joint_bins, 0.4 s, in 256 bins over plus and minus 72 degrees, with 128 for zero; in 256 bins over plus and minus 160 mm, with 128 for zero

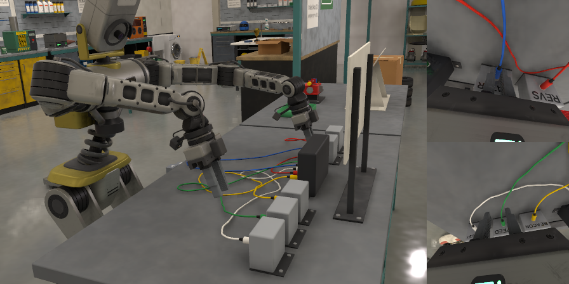R joints 113 47 -121 101 86 -61 54, 526 -236 96, 35 0 -94, 0 100 0, 31. L joints 83 42 -87 65 78 -68 25, 625 313 49, 34 0 -94, 0 100 0, 12. Torso joints 391. Base. Camera 916 -1090 491, -41 87 -29, 91 41 -4

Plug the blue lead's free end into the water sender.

128 128 128 127 128 128 128 72 128 123 129 119 129 128 123 0 128 128 128 128
